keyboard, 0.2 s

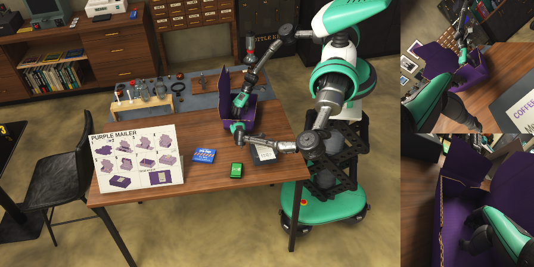R 95 1251 1491, 1 100 1, -74 1 -67, 35, tips 15 23 124, 21 72 125, 4 74 125, -13 75 121, -28 76 109. L 66 1189 1248, -5 94 34, -3 34 -94, 96, tips 15 12 123, 21 -104 125, 4 -107 126, -13 -107 122, -28 -104 102. Base. Camera 2069, -8 67 73, 99 12 0

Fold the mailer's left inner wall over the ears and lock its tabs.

R> d4 r5 w11 z5 thumb 0 -3 1 index 0 2 0
